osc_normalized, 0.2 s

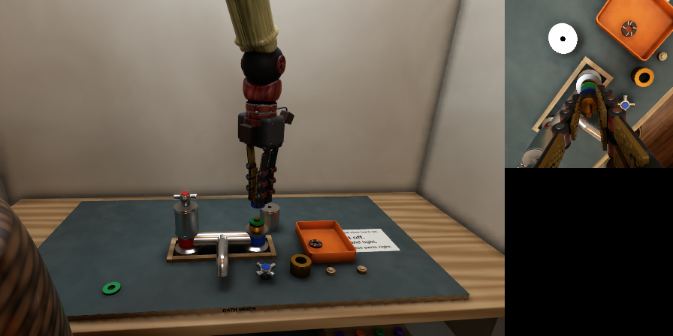R 623 -219 156, 1 0 -100, -60 -80 -1, 21. Base. Camera -3 -287 448, 93 12 -34, 14 -99 3

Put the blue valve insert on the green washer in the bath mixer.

[-0.004, -0.002, -0.104, 0.003, 0.009, 0.000, 0.99, 0.000, 0.000, 0.000]
